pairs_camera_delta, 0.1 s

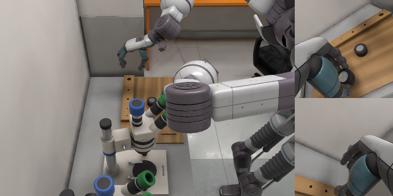R -70 -153 1350, -17 68 71, -97 -24 -1, 57, tips 21 19 153, 34 97 155, 9 97 155. L 117 33 1339, 3 67 74, 100 -2 -1, 40, tips 22 -27 153, 34 -87 154, 9 -87 155. Base. Camera 1893, 0 -71 -70

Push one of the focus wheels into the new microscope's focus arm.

R: position x=+0 y=+1 z=-1 rotation rx=+0.1 ry=+0.0 rz=+0.0 grip=-1 thumb thumb_x=+0 thumb_y=+0 thumb_z=+0 | L: position x=+5 y=+28 z=-41 rotation rx=+7.0 ry=+0.2 rz=-1.9 grip=-15 thumb thumb_x=+1 thumb_y=-16 thumb_z=-3 index index_x=-1 index_y=+9 index_z=-2 middle middle_x=+0 middle_y=+8 middle_z=-2 | base forward=+0 left=+0 turn_left=+0.0
